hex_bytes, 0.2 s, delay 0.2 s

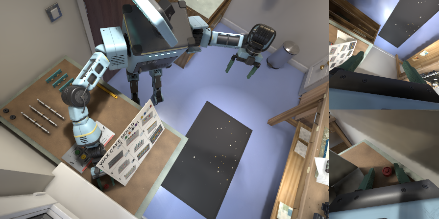R -125 1102 3, 31 50 -81, -92 -4 -38, 54. L 516 695 543, -6 94 -33, 98 0 -20, 110. Base. Camera 1974, 16 90 40, 98 -18 0

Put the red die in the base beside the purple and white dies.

7FF7FD802800800800DF4800800800800800800000800800800
